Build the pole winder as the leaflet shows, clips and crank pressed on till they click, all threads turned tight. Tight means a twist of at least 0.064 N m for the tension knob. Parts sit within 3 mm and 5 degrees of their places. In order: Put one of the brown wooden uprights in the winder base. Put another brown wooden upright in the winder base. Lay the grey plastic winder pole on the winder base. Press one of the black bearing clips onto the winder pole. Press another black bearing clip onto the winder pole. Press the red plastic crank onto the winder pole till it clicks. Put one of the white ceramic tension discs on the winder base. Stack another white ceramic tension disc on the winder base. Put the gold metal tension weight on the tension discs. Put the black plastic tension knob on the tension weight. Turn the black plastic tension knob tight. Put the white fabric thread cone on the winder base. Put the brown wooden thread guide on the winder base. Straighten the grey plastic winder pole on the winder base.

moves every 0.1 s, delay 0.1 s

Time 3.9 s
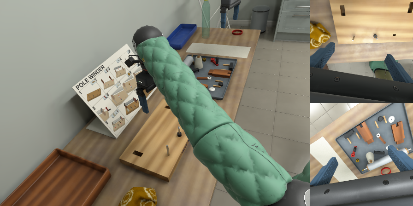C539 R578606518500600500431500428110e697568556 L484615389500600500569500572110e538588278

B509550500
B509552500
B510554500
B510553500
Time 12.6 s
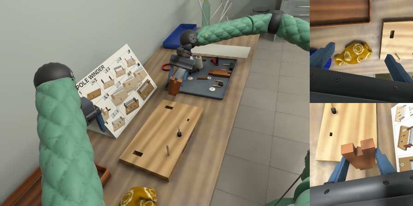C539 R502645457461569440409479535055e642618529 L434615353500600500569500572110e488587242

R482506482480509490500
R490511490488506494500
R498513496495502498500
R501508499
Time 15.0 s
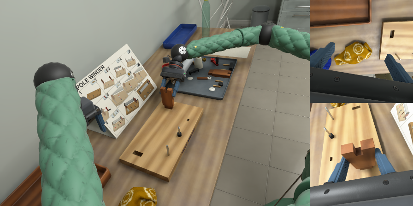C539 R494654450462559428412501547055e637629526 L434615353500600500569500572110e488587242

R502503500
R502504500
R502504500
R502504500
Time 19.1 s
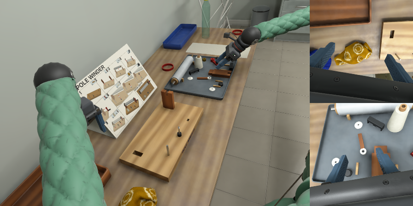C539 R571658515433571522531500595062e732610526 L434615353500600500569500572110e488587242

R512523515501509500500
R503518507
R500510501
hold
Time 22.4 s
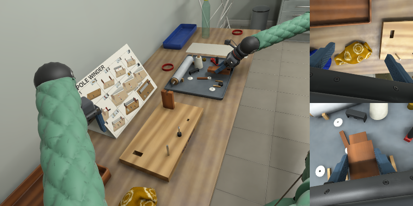C539 R568668516438573527546507588055e726613528 L434615353500600500569500572110e488588242

R470488448481509499500e446489511
R469488446480510498500e444490510
R469488445480510498500e443492508
R469487445481510499500e442493505
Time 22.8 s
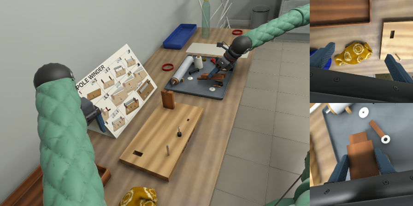C539 R552663491443581512560532573055e699607533 L433615353500600500569500572110e488588242

R470488446480510499500e443497502
R469487445480510499500e444500501
R468487445480510498500e441502498
R467488446480510498500e443502496
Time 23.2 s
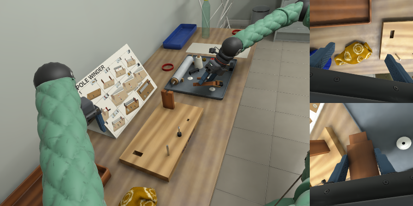C539 R538658467445584497571549551055e676605534 L434615353500600500569500572110e488588242

R466489448481511497500e441503493
R464490448481511496500e439505490
R462491449481511495500e437506486
R461492451482511494500e440508485
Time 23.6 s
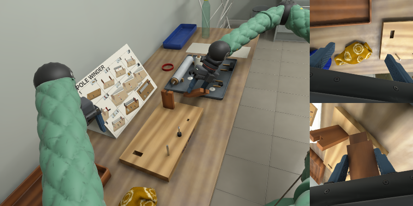C539 R521655445449584482581555523055e651606530 L434615353500600500569500572110e488588242

R460494451482511493500e437510480
R459495454483510492500e440512478
R457496455483510491500e442513476
R456496456483510490500e443514473
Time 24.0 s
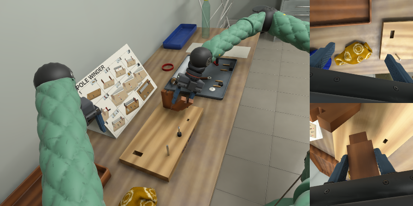C539 R505653427454584469588548500055e632608524 L434615353500600500569500572110e488588242

R456496456483511490500
R456496456483511490500
R455496456483510490500
R455496456483510489500
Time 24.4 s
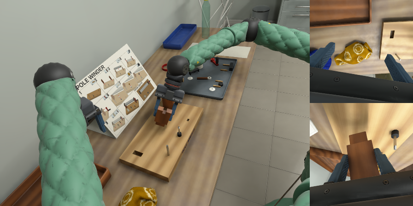C539 R482652406463580453592527472055e603615509 L434615353500600500569500572110e488588242

R456496458484511490500
R458497459485510491500
R465502466487508492500
R474509475490507494500
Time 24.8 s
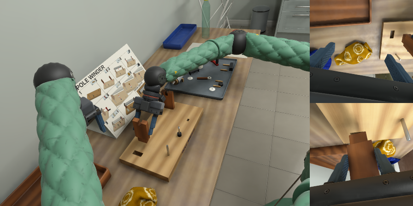C539 R464653389467573441590505456055e586622494 L434615353500600500569500572110e488588242

R486514487494504497500
R496515496
R500509500499501501500
hold
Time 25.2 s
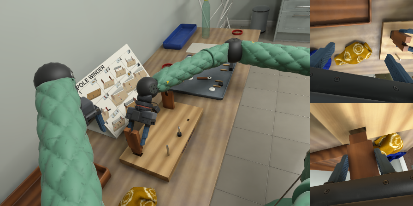C539 R459658385466571438588500452055e583627490 L434615354500600500569500572110e488588242

hold
hold
hold
R501499500502500500500
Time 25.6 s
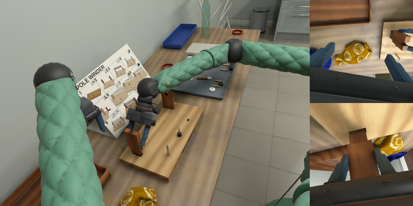C539 R459659385466571438588500452055e583627490 L434615353500600500569500572110e488588242

R501500499504500500500
R501500497506500500500
R501500497506500500500
R501501498505500500500
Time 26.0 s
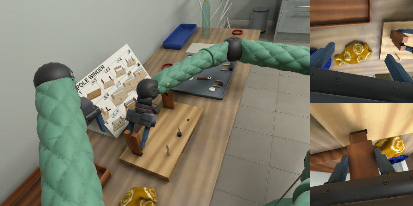C539 R459659384466575443588503452055e581623488 L434615353500600500569500572110e488588242

R502503499503500500500
R502502498
R502501498
R501501500497500500500
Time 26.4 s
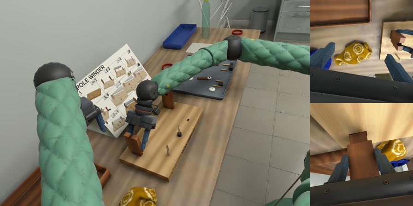C539 R459661384467577445588504453055e581622488 L434615353500600500569500572110e488588242

R501502501495500500500
R501502502494500501500
R501502502495500501500
R501502501496500501500
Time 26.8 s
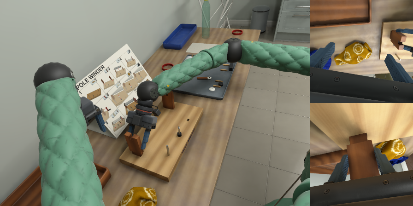C539 R459663385467573440588501453055e582628489 L434615353500600500569500572110e488588242

R501502501497500501500
R501503500498500501500
R501503500
R501503499
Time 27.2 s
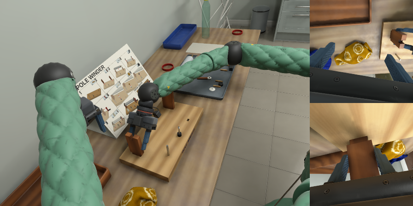C539 R459664385467571438588500452055e583631490 L434615353500600500569500572110e488588242

R501503499
R501503500
R501503500
R501502500
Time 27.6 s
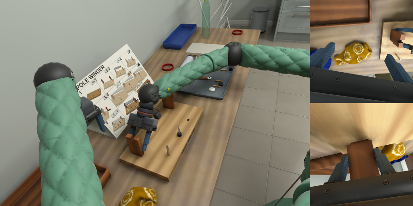C539 R459667385467571438588500453055e583632490 L434615353500600500569500572110e488588242

R501501500
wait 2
R501500499500500501529
R501499499
hold
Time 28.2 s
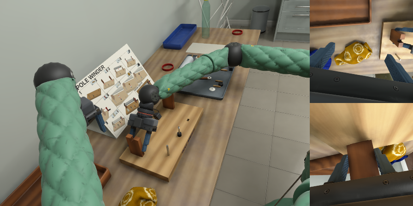C539 R459667385466570437588500452058e583632490 L434615353500600500569500572110e488588242

R501498499
hold
hold
hold
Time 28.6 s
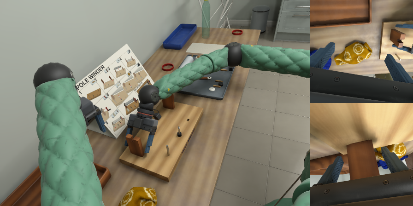C539 R459667385466570437588500452084e583632490 L434615353500600500569500572110e488588242

hold
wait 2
R504492505
R508485512
R512478522501500500500
